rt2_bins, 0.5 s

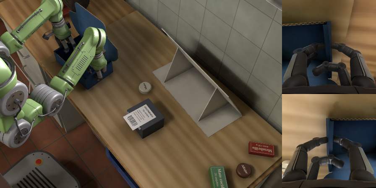R 505 -107 69, 0 10 -99, 5 99 10, 4, tips 18 -7 136, 18 13 143, -18 44 147, -18 21 96. L 530 126 58, 2 -10 -99, 17 98 -10, 4, tips 18 9 139, 18 -11 135, -18 -41 146, -18 -23 93. Base. Camera -92 -913 1298, 43 39 -82, 67 -75 0

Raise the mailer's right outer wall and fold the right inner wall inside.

0 127 126 113 128 128 128 255 128 116 136 128 128 128 128 128 128 128 128 131 128 128 128 128 128 128 255 128 128 128 128 128 128 128 128 128 128 128 128 128 128 128
